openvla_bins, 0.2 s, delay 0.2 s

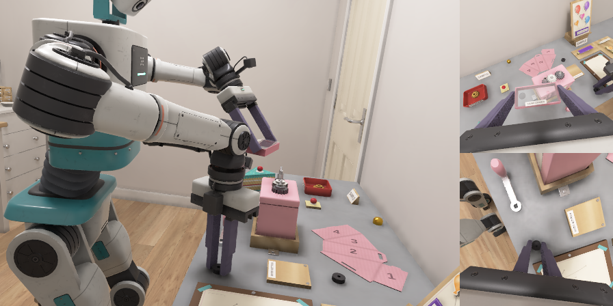R -22 222 677, -8 97 24, 80 20 -56, 24. L 90 -25 901, 49 87 -8, -44 17 -88, 110. Base. Camera 396, 8 -97 -24

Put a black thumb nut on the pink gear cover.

128 128 128 128 128 128 0 139 138 103 129 105 120 200 128 128 128
